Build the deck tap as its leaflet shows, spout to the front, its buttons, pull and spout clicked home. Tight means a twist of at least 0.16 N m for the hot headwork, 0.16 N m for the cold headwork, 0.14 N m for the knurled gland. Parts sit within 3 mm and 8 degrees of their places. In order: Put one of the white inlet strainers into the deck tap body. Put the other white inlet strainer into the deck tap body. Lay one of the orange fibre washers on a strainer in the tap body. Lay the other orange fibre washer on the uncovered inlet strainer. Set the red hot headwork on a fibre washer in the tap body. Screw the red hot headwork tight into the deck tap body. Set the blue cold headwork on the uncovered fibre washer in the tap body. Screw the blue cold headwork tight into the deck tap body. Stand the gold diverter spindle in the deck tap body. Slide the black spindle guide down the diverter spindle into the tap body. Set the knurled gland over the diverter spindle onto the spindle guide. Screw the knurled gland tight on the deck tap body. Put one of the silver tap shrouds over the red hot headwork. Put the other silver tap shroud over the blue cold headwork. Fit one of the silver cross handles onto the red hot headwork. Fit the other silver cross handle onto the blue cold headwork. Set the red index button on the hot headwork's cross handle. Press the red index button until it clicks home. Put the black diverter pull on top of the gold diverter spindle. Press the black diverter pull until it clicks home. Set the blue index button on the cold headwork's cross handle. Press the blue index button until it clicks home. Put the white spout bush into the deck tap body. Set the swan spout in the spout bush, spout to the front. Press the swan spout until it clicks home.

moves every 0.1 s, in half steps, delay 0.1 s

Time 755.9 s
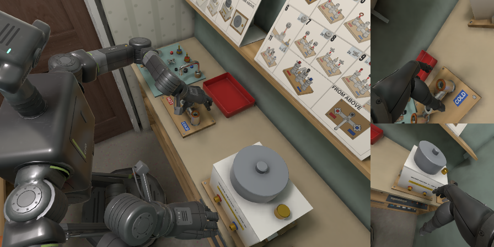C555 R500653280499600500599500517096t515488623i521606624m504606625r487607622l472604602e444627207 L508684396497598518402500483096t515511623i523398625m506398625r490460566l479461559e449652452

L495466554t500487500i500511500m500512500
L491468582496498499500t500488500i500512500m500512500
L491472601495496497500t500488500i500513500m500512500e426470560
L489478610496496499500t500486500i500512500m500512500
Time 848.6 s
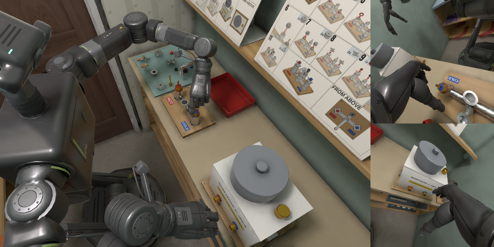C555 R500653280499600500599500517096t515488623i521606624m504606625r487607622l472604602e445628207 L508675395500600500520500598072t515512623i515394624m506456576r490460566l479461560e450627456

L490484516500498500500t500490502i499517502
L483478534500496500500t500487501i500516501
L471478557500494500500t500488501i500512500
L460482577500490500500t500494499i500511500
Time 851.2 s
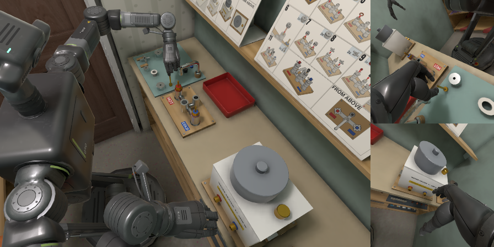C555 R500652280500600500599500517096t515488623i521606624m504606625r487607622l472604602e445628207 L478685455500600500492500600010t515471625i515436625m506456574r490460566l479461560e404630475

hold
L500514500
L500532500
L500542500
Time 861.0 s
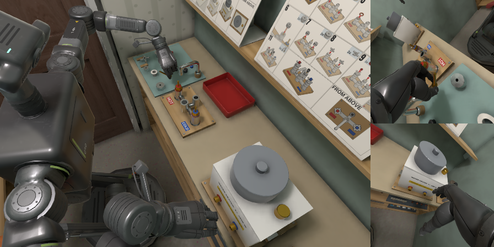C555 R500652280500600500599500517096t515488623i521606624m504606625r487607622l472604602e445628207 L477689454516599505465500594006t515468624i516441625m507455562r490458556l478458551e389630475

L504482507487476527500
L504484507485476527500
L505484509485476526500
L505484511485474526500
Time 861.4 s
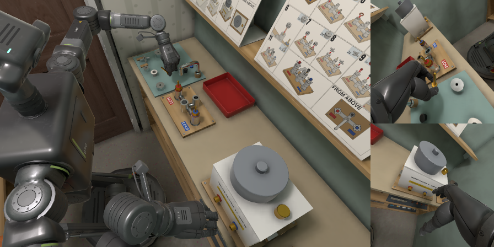C555 R500652280500600500599500517096t515488623i521606624m504606625r487607622l472604602e445628207 L477686455496600497449500586006t515468624i516441625m507455562r490458556l478458551e394630476

L503484511484476524500
L502486514482476524500e517496501
L501488516480476523500e515494500
L502488520479474521500
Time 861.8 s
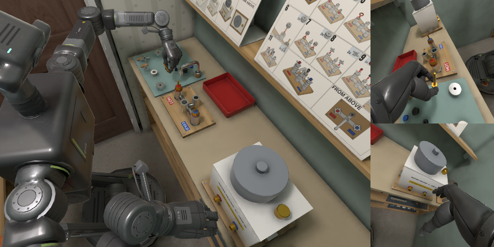C555 R500653280500600500599500517096t515488623i521606624m504606625r487607622l472604602e445628207 L477683457481597483435500576006t515468624i516441625m507455562r490458556l478458551e398631476

L501492523479476521500
L502498527479476519500
L500504529477476520500
L500524534482480516500
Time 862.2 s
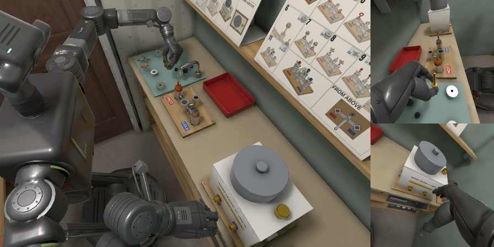C555 R500652280500600500599500517096t515488623i521606624m504606625r487607622l472604602e445628207 L477681462472589465422500563006t515468624i516441625m507455562r490458556l478458551e401631475

L498554540490488509500
L498574536497496503500
L499576525
L501562510
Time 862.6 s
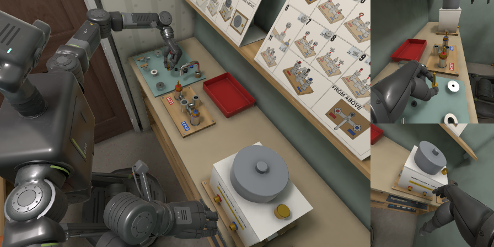C555 R500652280500600500599500517096t515488623i521606624m504606625r487607622l472604602e445628207 L477691469469583454417500555006t515468624i516441625m507455562r490458556l478458551e406634475

L499544502
L498524501
L499510498
hold
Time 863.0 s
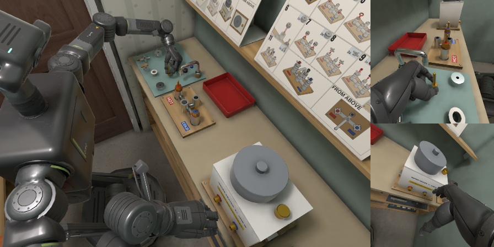C555 R500652280500600500599500517096t515488623i521606624m504606625r487607622l472604602e445628207 L476701470469583454417500555006t515468624i516441625m507455562r490458556l478458551e409637474

hold
hold
L500510500
L500522500502498501500
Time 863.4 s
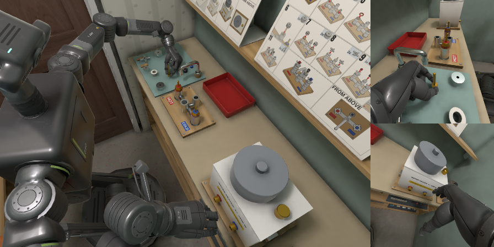C555 R500652280500600500599500517096t515488623i521606624m504606625r487607622l472604602e445628207 L477701470469583454417500555006t515468624i516441625m507455562r490458556l478458551e409638474

L502524499
L502518499502500501500t501490497i502510496r500499500
L499510498501502502500t500497499i500503499r500499500
L499502498501502502500t500501500i500499500r500501500
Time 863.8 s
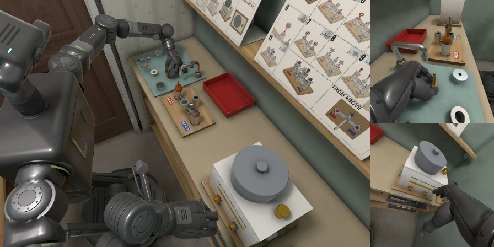C555 R500652280500600500599500517096t515488623i521606624m504606625r487607622l472604602e445628207 L477706470469584455416498555006t515469624i516441625m507455562r490457556l478458551e411639474

Lt500501500i500499500r500501500
Lt500502500i500498500
Lt500502500i499498500
Lt500505500i499492500m500500502r500500501l500501501
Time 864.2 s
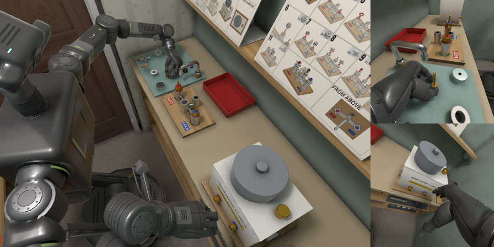C555 R500653280500600500599500517096t515488623i521606624m504606625r487607622l472604602e445628207 L477706470468583455417498556009t515471624i516439625m507455562r490458556l478458551e411639474

Li499491500r500501502l500501503
Lt500502500i499491500m499501507r500501506
Li500493500m500503506r500501504l501501506
Li500495501m500502505l501500504
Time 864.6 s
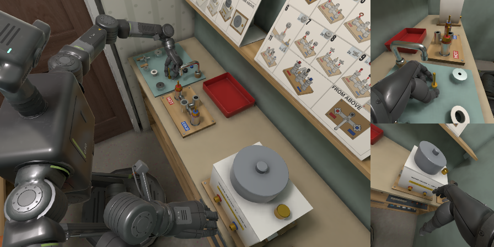C555 R500652280500600500599500517096t515488623i521606624m504606625r487607622l472604602e445628207 L477706470468583455417498556016t515475624i515430625m506457569r490459561l478460555e411639474

Lm500501504r500500502l500500503
Lm499499504l500500502
Li499499500r500500502
Lm500499502r500500502
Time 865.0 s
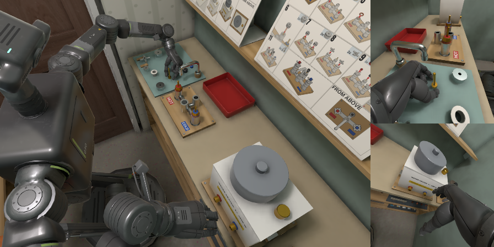C555 R500652280500600500599500517096t515488623i521606624m504606625r487607622l472604602e445628207 L477706470468583455417498556017t515475624i515429625m506457573r490459563l478460558e411639474

Li499500500r500500502l501500501
L500490500i499501501r500500502
L500472500l500501501
L500446500i500502500
L499426498i501502499e483470507
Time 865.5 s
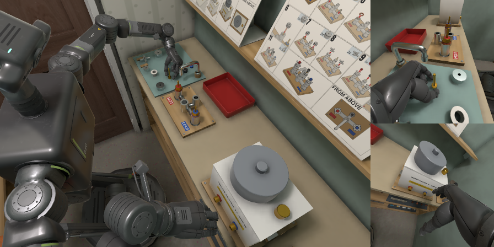C555 R500653280500600500599500517096t515488623i521606624m504606625r487607622l472604602e445628207 L477704470468583455417497556017t515475624i514429626m506457574r490459565l479460559e410639474

L499420498
L499428498i500501500
L499446498503500497500t500497500i500504500
L499464498508500493500i500505500
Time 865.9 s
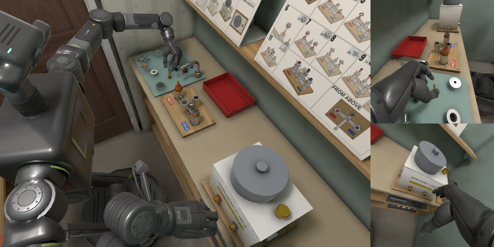C555 R500652280500600500599500517096t515488623i521606624m504606625r487607622l472604602e445628207 L477690470468584455417498555016t515475624i515431625m506456574r490459566l478461560e407633475

L499478496517498488500t500497501
L496490495524496484500t500497500i500504499l501500499
L496494493527496479500t500499500i500501500l501500500
L496496493529496479500
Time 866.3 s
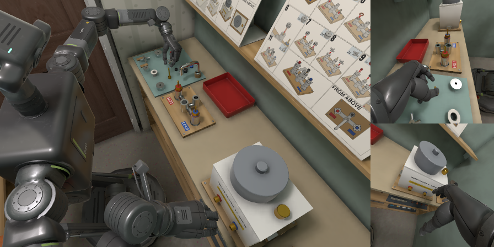C555 R500652280500600500599500517096t515488623i521606624m504606625r487607622l472604602e445628207 L477685470476591467416498554009t515471624i515437625m506456574r490459566l479461559e396631476

L496496493531496478500i500499500
L496498493531494478500
L498498492530494481500
L498498492530496481500
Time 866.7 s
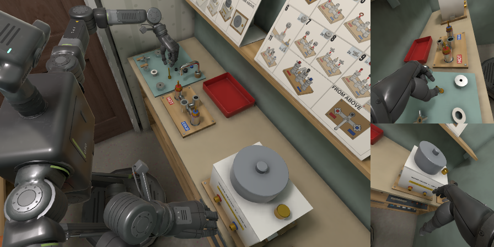C555 R500652280500600500599500517096t515488623i521606624m504606625r487607622l472604602e445628207 L476685470490598485414499551009t515471624i516436625m506456574r490459566l479461560e388629475

L498498494523498485500
L499498498512498492500
hold
hold
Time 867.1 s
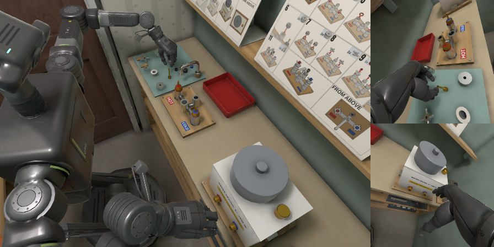C555 R500652280500600500599500517096t515488623i521606624m504606625r487607622l472604602e445628207 L476685469500600500413500549010t515471624i516436625m506456574r490459566l479461560e381628474

hold
L499500498
L499502498
L499516498
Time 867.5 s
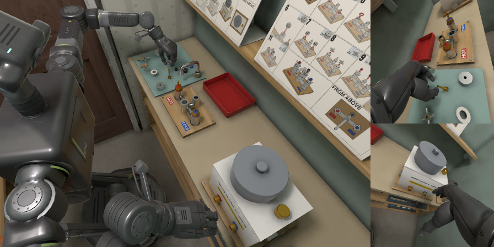C555 R500652280500600500599500517096t515488623i521606624m504606625r487607622l472604602e445628207 L476685469500600500413500549010t515471624i516436625m506456574r490459566l479461560e381628474

L500532500
L502542499
L502540499t500498500i500501500
L500532500t500496500i500503500
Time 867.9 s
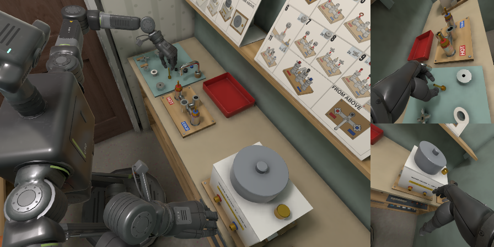C555 R500652280500600500599500517096t515488623i521606624m504606625r487607622l472604602e445628207 L476692469500600500413500549010t515471624i516436625m506456574r490459566l479461560e382629474

L500520500t500496500
L502510499t500496500i500503500
L502502499t500496500i500503500
Li500503500
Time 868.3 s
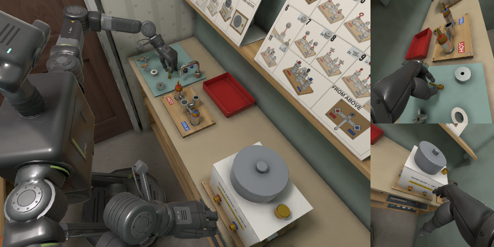C555 R500652280500600500599500517096t515488623i521606624m504606625r487607622l472604602e445628207 L476696470500600500413500549003t515466624i516439625m506456574r490459566l479461560e383629474

Lt499496500i500504500
Lt499496500i500504500
Lt500496500i501504500
Lt500499499i500501499
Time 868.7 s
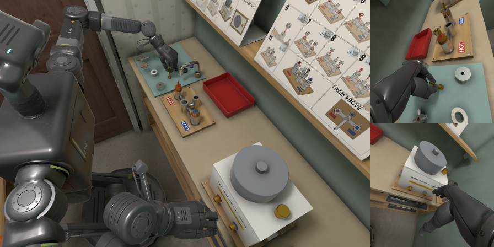C555 R500652280500600500599500517096t515488623i521606624m504606625r487607622l472604602e445628207 L476696470500600500413500549000t515462625i516443626m506456574r490459566l479461560e383629474

Lt501495498i501505498m500500498r500500499l500500499
Lt501492497i501508497m500500497r500500497l500500497
Li501507498m500500497l501500497
Lm500500497r500500497
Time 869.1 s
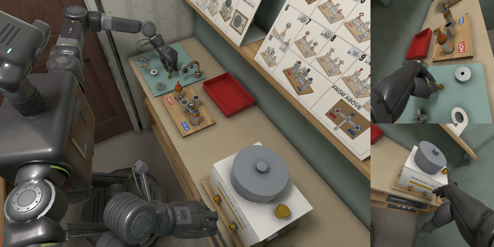C555 R500652280500600500599500517096t515488623i521606624m504606625r487607622l472604602e445628207 L476696470500600500413500549000t515462624i516444625m506456572r490459564l479461558e383629474

Lm500500497r500500497l501499497
Lm500500497
Lm500500497r500500497l500500498
Lm500500497r500500497l500500498
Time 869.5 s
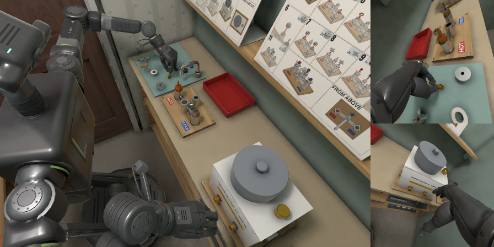C555 R500652280500600500599500517096t515488623i521606624m504606625r487607622l472604602e445628207 L476696470500600500413500549000t515462624i516444625m506456568r490460560l480460555e383629474

hold
Lm500500497r499499498l500499498
L501496498
L501492498
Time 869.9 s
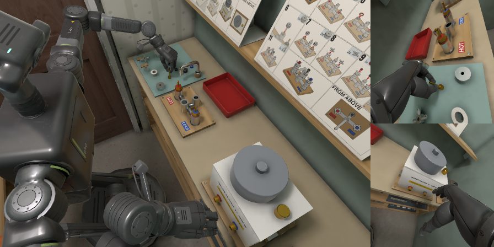C555 R500652280500600500599500517096t515488623i521606624m504606625r487607622l472604602e445628207 L476696470500600500413500549000t515462624i516444625m507456565r490459558l479460552e383629474

L501480498m500499498r500499499l500499499
L503466495
L513456479499500498500
L530450455r500499499
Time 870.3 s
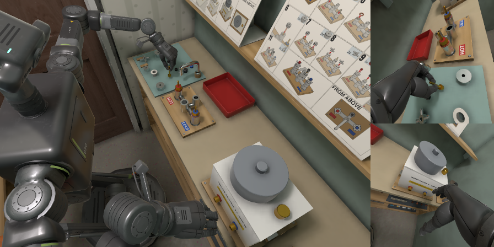C555 R500652280500600500599500517096t515488623i521606624m504606625r487607622l472604602e445628207 L477691469500600500413500549000t515462624i516444625m507455563r490458557l478459551e382629474

L544450432
L553454419499500498500
L556462414499500496500
L557468412
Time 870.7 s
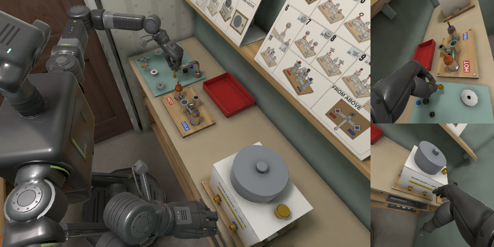C555 R500652280500600500599500517096t515488623i521606624m504606625r487607622l472604602e445628207 L486682455502600500413502549000t515462624i516444625m507455563r490458556l478459551e387629475

L559472411499500496500e566500503
L559474411e571496499
L557476412499500496500e574496495
L555482412e577496491
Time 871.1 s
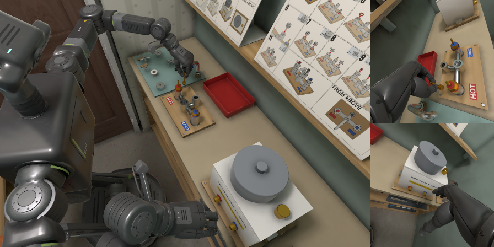C555 R500653280500600500599500517096t515488623i521606624m504606625r487607622l472604602e445628207 L498676437504600499413504549000t515462624i516444625m507455563r490458556l478459551e400629476

L551488420497500497500
L546494430
L533502450
L517514472
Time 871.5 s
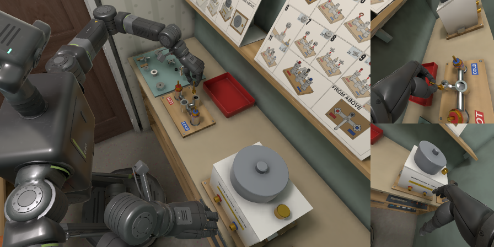C555 R500653280500600500599500517096t515488623i521606624m504606625r487607622l472604602e445628207 L508674422505600498413506549000t515462624i516444625m507455563r490458556l478459551e416629473

L505516490
hold
hold
hold
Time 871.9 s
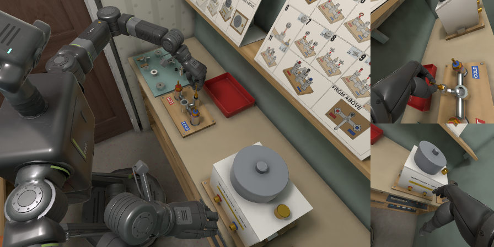C555 R500653280500600500599500517096t515488623i521606624m504606625r487607622l472604602e445628207 L510677419505600498413506549000t515462624i516444625m507455563r490458556l478459551e419630472

hold
hold
hold
L498498501
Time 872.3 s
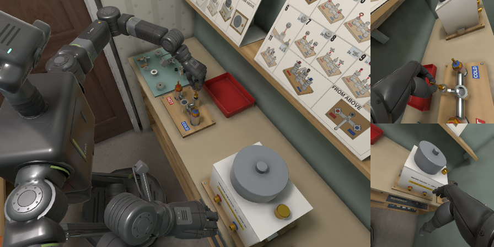C555 R500653280500600500599500517096t515488623i521606624m504606625r487607622l472604602e445628207 L510677419505600498413506549000t515462624i516444625m507455563r490458556l478459551e419630472

L497498503
hold
hold
hold
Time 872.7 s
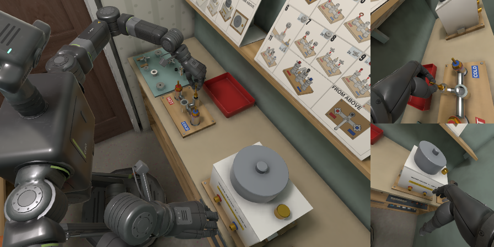C555 R500653280500600500599500517096t515488623i521606624m504606625r487607622l472604602e445628207 L509677420505600498413506549000t515462624i516444625m507455563r490458556l478459551e419630473

L499506498
L499512498501500498500
L499512498
L500508500
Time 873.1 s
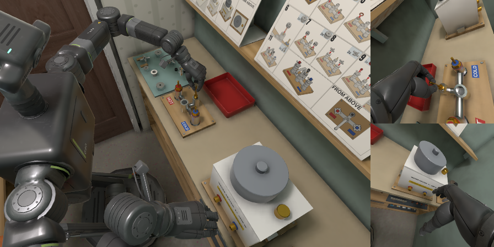C555 R500653280500600500599500517096t515488623i521606624m504606625r487607622l472604602e445628207 L509679420506600498413506549000t515462624i516444625m507455563r490458556l478459551e419630473

L500504500t502493498
L500504500
hold
hold
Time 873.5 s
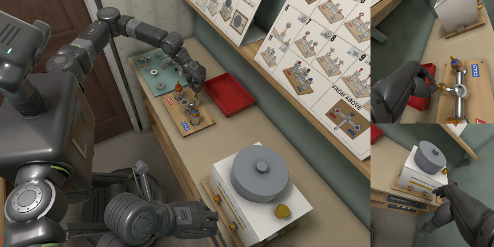C555 R500653280500600500599500517096t515488623i521606624m504606625r487607622l472604602e445628207 L509680420506600498413506549000t516462624i516444625m507455563r490458556l478459551e419631473

hold
L498514501
L498530501
L498534501
L500524500t501495498i501505498
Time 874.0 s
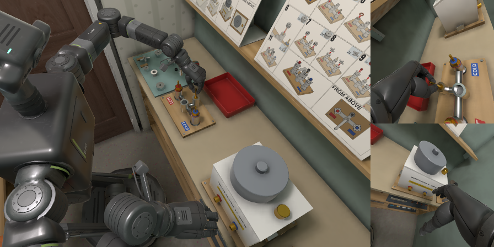C555 R500653280500600500599500517096t515488623i521606624m504606625r487607622l472604602e445628207 L509683420506600498413506549000t516462624i516444625m507455563r490458556l478459551e419632472

L500512500t500498499i500502499
L500504500500502500500t500501500i500499500
Lt500501500i500499500
Lt500502500i500498500
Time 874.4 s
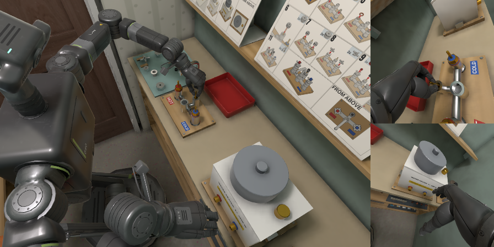C555 R500653280500600500599500517096t515488623i521606624m504606625r487607622l472604602e445628207 L509687420506600498413506549000t515463624i516443625m507455563r490458556l478459551e419633472

Lt500502500i499497500
Lt500504500i499496500
Lt500504500m500500502r500501502l500501501
Li500498500m500501505r500501504l500501503
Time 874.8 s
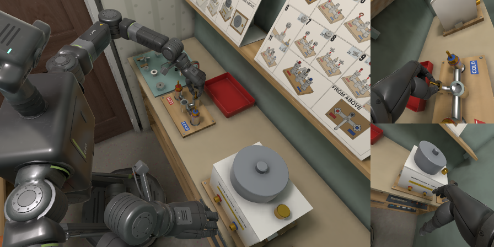C555 R500653280500600500599500517096t515488623i521606624m504606625r487607622l472604602e445628207 L509687420506600498413506550003t515465624i516440625m507455563r490458556l478459551e419633472

Lt500502500m500503506l500501503
Li500499500m500500505r500501506l501501505
Lm500499504
Lm499499504r500501505l500500503
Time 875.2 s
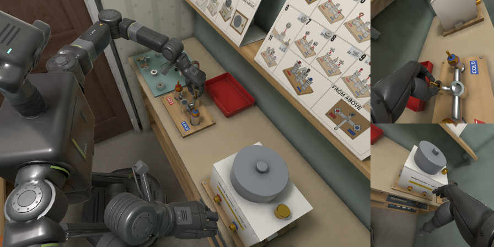C555 R500653280500600500599500517096t515488623i521606624m504606625r487607622l472604602e445628207 L509687420506600498413506550006t515468624i516438625m507457569r490459561l478460555e419633472

Lm499500502r500500502l500500502
L500492500m500500502r500500502l500500502
L498482501m500500502
L498470501
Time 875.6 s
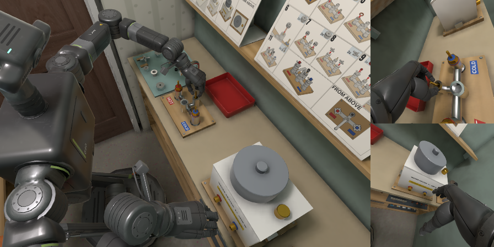C555 R500653280500600500599500517096t515488623i521606624m504606625r487607622l472604602e445628207 L509686420506600498413506550007t515469624i516437625m506456572r490460565l478460559e419633472

L500464500
L500466500
L499474498
L500482500
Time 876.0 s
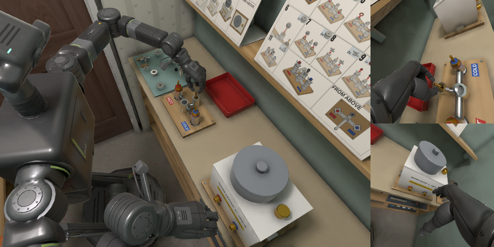C555 R500653280500600500599500517096t515488623i521606624m504606625r487607622l472604602e445628207 L509680420506600498413506550007t515469624i516437625m506456574r490460566l478460559e419631473

hold
hold
hold
Lt500502501i500498501m500500501
Lt499511502i500488502m499500511
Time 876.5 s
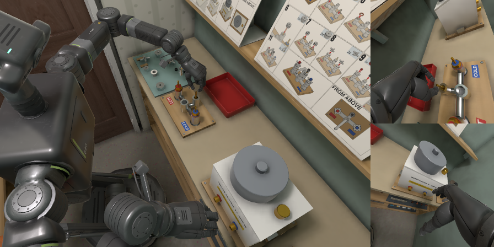C555 R500653280500600500599500517096t515488623i521606624m504606625r487607622l472604602e445628207 L510678420506600498413506550007t515469624i516437625m506456574r490460566l478460559e419631473

Lt499525502i502475502m498486535
Lt500533500i505466499m498463546
Lt501530498i505473498m499443536
Lt501520496i506484497m502458515
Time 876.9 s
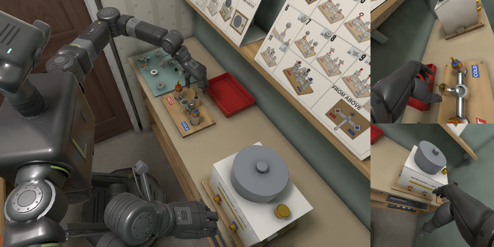C555 R500653280500600500599500517096t515488623i521606624m504606625r487607622l472604602e445628207 L510678420506600498413506550064t514498626i519405627m504432618r490460566l478460559e419631473

Li504493498m502475501
Lt500503499m502489499
hold
L497490505500498500500t500492501i500509501m500509500
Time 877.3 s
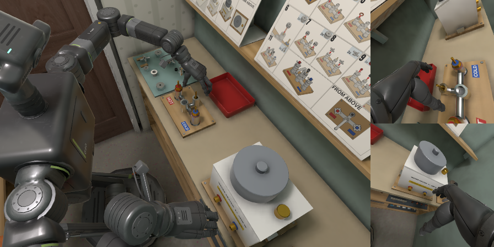C555 R500653280500600500599500517096t515488623i521606624m504606625r487607622l472604602e445628207 L510678420506600498413506550096t515512623i524395624m506395625r490460566l478460559e419631473

L493476512500494500500t500486501i500515501m500513500
L485466534500486500500t500485501i500514501m500512500e469484509
L476464559500476500500t500487500i500512500m500511500e453484510
L469472578501468502500t500487500i500512500m500512500
